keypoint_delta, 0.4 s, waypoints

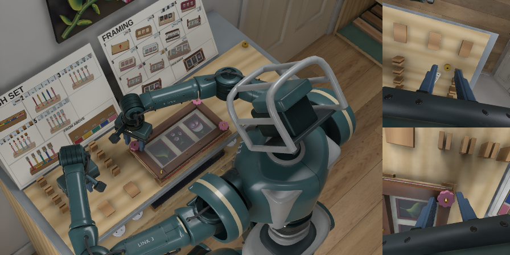R -134 1527 945, -1 100 0, -90 -1 43, 41. L -270 1458 732, 0 100 1, -74 0 -67, 35. Base. Camera 1588, 3 83 55, 100 -3 0

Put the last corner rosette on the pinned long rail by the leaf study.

R522467523508500497496501503 L500500500499500500499500500 B500500500
